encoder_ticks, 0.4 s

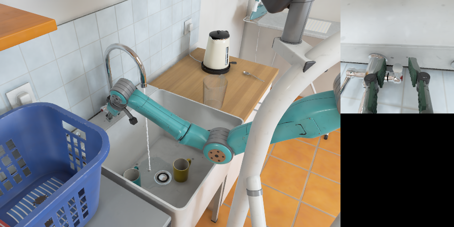R joints -58 43 75 -18 -89 12, 789 650 362, 50 23 -83, -62 77 -16, 40. Camera -142 590 1086, 77 -16 -62, -20 -98 0
1387,2533,2903,1846,1040,2187,40

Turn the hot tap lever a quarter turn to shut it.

1388,2534,2901,1846,1040,2186,0
